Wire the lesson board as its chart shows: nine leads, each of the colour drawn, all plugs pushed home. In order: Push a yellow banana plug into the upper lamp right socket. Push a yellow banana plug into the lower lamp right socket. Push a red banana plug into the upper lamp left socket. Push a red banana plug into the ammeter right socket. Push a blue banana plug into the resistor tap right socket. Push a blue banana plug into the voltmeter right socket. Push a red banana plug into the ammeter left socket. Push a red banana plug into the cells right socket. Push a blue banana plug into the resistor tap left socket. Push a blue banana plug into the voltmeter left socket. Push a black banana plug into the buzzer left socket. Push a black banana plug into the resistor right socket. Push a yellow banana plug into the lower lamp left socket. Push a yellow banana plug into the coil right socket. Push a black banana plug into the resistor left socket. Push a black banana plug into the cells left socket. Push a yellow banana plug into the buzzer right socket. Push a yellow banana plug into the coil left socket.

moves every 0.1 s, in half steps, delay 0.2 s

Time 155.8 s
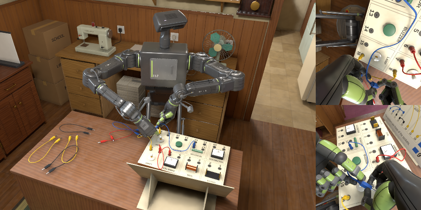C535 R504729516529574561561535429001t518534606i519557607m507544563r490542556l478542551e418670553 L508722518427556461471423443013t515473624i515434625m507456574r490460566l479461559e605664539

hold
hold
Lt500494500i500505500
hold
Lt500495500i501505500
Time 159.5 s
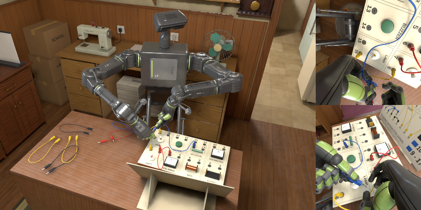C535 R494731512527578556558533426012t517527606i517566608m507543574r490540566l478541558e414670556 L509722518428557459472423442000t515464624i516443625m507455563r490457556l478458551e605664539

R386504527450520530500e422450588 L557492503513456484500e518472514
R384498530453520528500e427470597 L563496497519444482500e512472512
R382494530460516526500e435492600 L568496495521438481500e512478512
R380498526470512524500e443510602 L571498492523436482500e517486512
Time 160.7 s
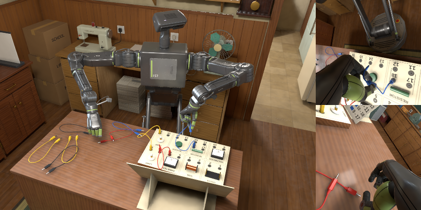C535 R423748522501600500531500405012t517527606i517566608m507543574r490540566l479539560e383671608 L556721513508593463556465425000t515464624i516443625m507455563r490457556l478458551e623658552

R501508503 L580500487525438513500
L580500487523436517500
L579502489521438518500
R502496501 L576510490519440517500
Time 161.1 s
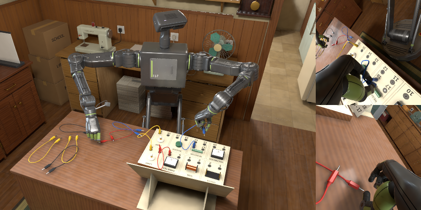C535 R423752522500600500531500405012t517527606i517566608m507543574r490540566l479539560e383673607 L573721511510599488588485456000t515464624i516443625m507455563r490457556l478458551e632662561

L568522490517446516500
L542548494510468511500
L516568498503488503500e502520501
L504562502e496510494
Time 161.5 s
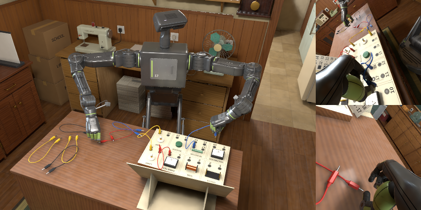C535 R423752522500600500531500405012t517527606i517566608m507543574r490540566l479539560e383673607 L586728509500600503600500490000t515464624i516443625m507455563r490457556l478458551e639668569

L499544502
L499520502
hold
hold
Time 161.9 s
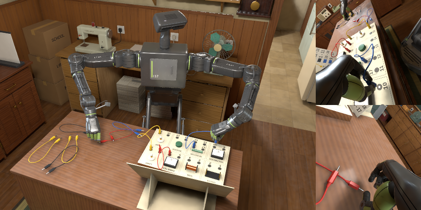C535 R423752522500600500531500405012t517527606i517566608m507543574r490540566l479539560e383673607 L587738509500600503600500492000t515464624i516443625m507455563r490457556l478458551e638670568

L499498502
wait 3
R501498503
hold
hold
R502498501 L501506503499500502500
L503514503498500504500
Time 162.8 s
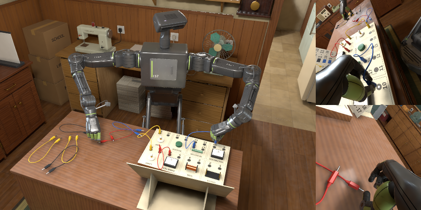C535 R423752522500600500531500405012t517527606i517566608m507543574r490540566l479539560e383673607 L587738509500600503600500491000t515464624i516443625m507455563r490457556l478458551e638670568

L501512503498500504500
L500508500
L498504499
R499498502 L496504500
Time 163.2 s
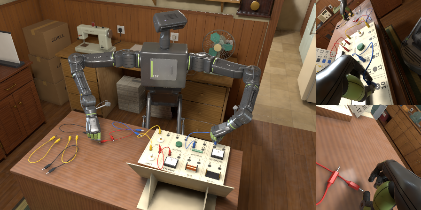C535 R423752522500600500531500405012t517527606i517566608m507543574r490540566l479539560e383673607 L587741509498600502600502491000t515464624i516443625m507455563r490457556l478458551e638672568

L497506501
L501508503
hold
hold
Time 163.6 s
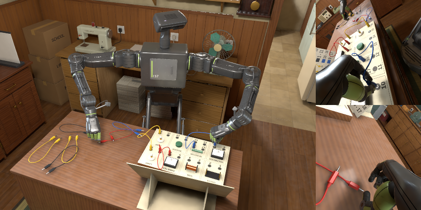C535 R423752522500600500531500405012t517527606i517566608m507543574r490540566l479539560e383673607 L586742509498600502600502491000t515464624i516443625m507455563r490457556l478458551e638672567

hold
L500508500t502477491i504523490
L500514500
L501516503
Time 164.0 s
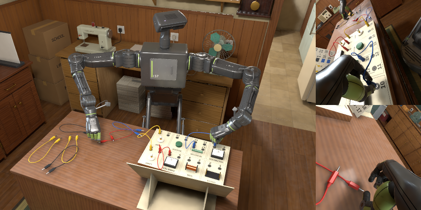C535 R423752522500600500531500405012t517527606i517566608m507543574r490540566l479539560e383673607 L586743509498600502600502491000t515464624i516443625m507455563r490457556l478458551e638672567

L503516503
L503520503t505478491i502524489
L503524503
L504526502
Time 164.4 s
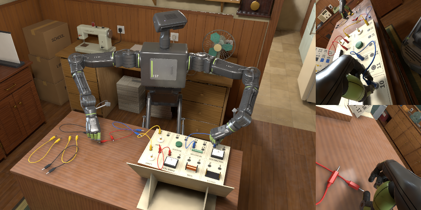C535 R423752522500600500531500405012t517527606i517566608m507543574r490540566l479539560e383673607 L586745509498600502600502491000t513463623i518443626m507455563r490457556l478458551e637673567

L504528502
L504522502
hold
hold
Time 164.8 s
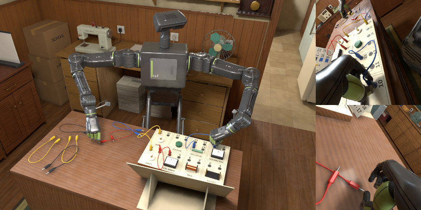C535 R423752522500600500531500405012t517527606i517566608m507543574r490540566l479539560e383673607 L586746509498600501600502491000t513463624i518443625m507455563r490457556l478458551e637674567

R516520498499494502500 L504512502
R526542500499490502500 L501502503t503483494i501517493
R520548500502492501500 L502500501t501494498i500506498
R508538501t500505500i500495500 L502498501t500501500i500499500
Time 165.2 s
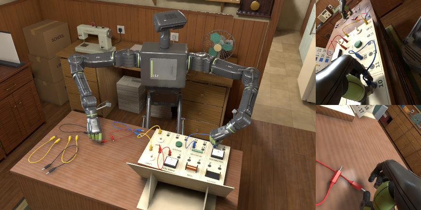C535 R426756523499600500535500406012t517527606i517566608m507543574r490540566l479539560e384674604 L586746509498600502600502491000t513464624i517443625m507455563r490457556l478458551e637674567

R504524502 Lt501503500i501497500
R499512502i501495500 Lt501505500i501496500
Rt500502500i500495500 Lt502506500i499494500m500501505r500502504l500501504
L499494502i498495500m500502507l500501503
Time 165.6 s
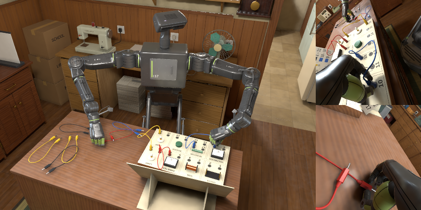C535 R427762522500600500536500407006t517532606i518561607m507543574r490540566l479539560e385675601 L586746509498600502600502491005t513467624i518440626m507455563r490457556l478458551e637674567

Rt500502500i500496501 L497474501m500501507r500502507l501502506
Rt500501499i500499500 L499452502i498499500m500500506r500500504e501480507
Rt501505497i501495497m500500498r500500497l501501498 L499436502t500501501m500500502r500500504l500500503e505474509
Rt501510494i502490494m500500497 L499428502m499500502l500500502e505476509
